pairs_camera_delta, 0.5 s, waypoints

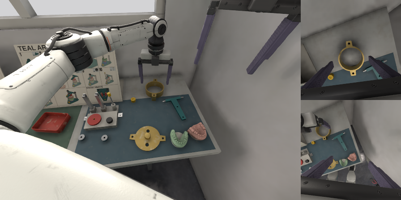R 203 -102 311, 0 66 75, 93 27 -24, 128. L 24 -103 612, 0 66 75, 100 5 -5, 128. Base. Camera 468, 0 -66 -75

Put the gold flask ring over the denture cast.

R: position x=+0 y=+0 z=+0 | L: position x=+1 y=+36 z=+40 rotation rx=+0.1 ry=+0.4 rz=+0.3 | base forward=+0 left=+0 turn_left=+0.0
